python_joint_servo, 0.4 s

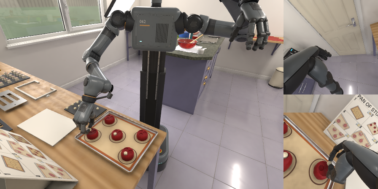R joints 19 41 -38 95 13 -64 60, 612 -253 52, 0 1 -100, 97 -25 0, 1, tips 16 32 108, 25 56 109, 6 45 63, -14 42 57. L joints 1 80 33 137 77 -99 53, 439 357 445, 0 -2 -100, -97 -24 0, 96, tips 17 13 122, 29 -106 123, 6 -107 125, -18 -107 121. Torso joints 803. Base. Camera 1081 56 572, -84 -11 -53, -14 99 2
right.servo_j([0.338, 0.708, -0.655, 1.661, 0.219, -1.124, 1.046])
right.gripper.move(0.001)
right.move_thumb(0.016, 0.032, 0.108)
right.move_index(0.025, 0.056, 0.109)
right.move_middle(0.006, 0.045, 0.063)
right.move_ring(-0.014, 0.042, 0.057)
left.servo_j([0.014, 1.400, 0.577, 2.399, 1.340, -1.733, 0.925])
left.gripper.move(0.096)
left.move_thumb(0.017, 0.013, 0.122)
left.move_index(0.029, -0.106, 0.123)
left.move_middle(0.006, -0.107, 0.125)
left.move_ring(-0.018, -0.107, 0.121)
torso.move(0.803)
base.move(0.000, 0.000, 0.000)

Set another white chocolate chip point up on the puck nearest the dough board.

right.servo_j([0.335, 0.697, -0.661, 1.632, 0.207, -1.097, 1.049])
right.gripper.move(0.000)
right.move_thumb(0.018, 0.039, 0.105)
right.move_index(0.024, 0.049, 0.106)
right.move_ring(-0.013, 0.042, 0.058)
